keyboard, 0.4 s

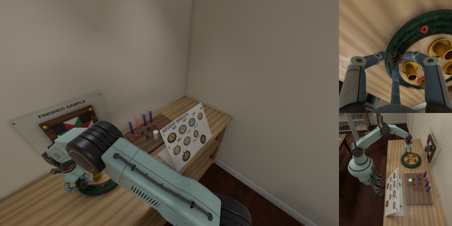R -459 702 323, -1 100 0, 48 0 88, 48, tips 0 -32 147, 27 16 146, -28 16 146. Base. Camera 782, 0 60 80, 100 0 0

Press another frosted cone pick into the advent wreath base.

> d39 r41 w48 e6 x1
